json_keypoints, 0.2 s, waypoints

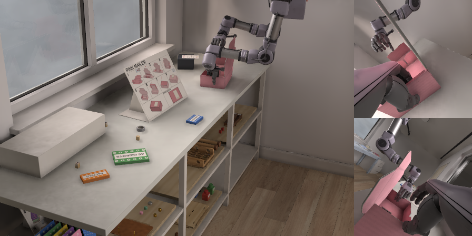R 410 -154 937, 3 53 -85, 5 85 53, 50, tips 15 15 124, 23 80 125, 5 80 125, -14 81 122, -35 81 109. L 395 82 821, 2 -20 -98, 6 98 -20, 8, tips 15 -34 123, 21 -56 123, 5 -58 124, -12 -45 57, -28 -40 51. Base. Camera -43 2796 1793, 22 -89 -41, -97 -24 1
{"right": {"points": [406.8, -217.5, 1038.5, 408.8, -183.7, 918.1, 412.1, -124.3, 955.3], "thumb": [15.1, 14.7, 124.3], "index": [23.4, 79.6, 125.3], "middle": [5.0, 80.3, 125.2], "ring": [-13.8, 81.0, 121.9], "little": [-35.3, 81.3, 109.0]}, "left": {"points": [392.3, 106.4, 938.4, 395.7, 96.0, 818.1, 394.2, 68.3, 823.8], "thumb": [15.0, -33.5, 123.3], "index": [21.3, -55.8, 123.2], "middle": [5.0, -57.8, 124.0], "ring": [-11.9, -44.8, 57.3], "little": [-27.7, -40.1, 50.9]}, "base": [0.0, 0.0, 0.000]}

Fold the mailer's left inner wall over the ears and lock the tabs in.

{"right": {"points": [396.2, -272.4, 1033.4, 397.5, -240.7, 911.5, 401.1, -176.2, 952.2], "thumb": [15.1, 9.9, 124.3], "index": [23.3, 80.6, 125.3], "middle": [5.0, 80.7, 125.2], "ring": [-14.1, 81.5, 121.8], "little": [-35.7, 81.6, 109.0]}, "left": {"points": [391.0, 107.6, 926.6, 390.1, 94.1, 806.9, 389.2, 74.5, 810.8], "thumb": [15.8, -37.5, 122.3], "index": [21.2, -52.8, 122.0], "middle": [5.0, -57.6, 123.9], "ring": [-11.9, -44.6, 59.1], "little": [-27.5, -40.0, 51.4]}, "base": [0.0, -0.1, 0.000]}
